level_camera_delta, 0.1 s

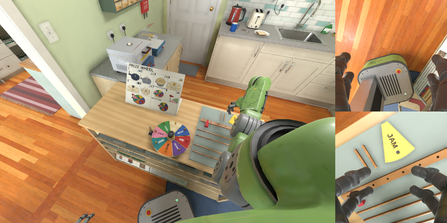R 458 658 493, -1 100 -1, 71 0 -71, 61, tips 18 -39 140, 18 39 140, -18 39 140, -18 -39 140. L -415 929 -87, 0 100 0, -4 0 100, 126, tips 18 74 147, 18 -74 147, -18 -74 147, -18 74 147. Base. Head -20 52. Camera 1616, 2 79 62, 100 -2 0

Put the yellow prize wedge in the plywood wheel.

R532522512501495499501i500500500m500500500r500500500 L500500500500500500500 B500500500
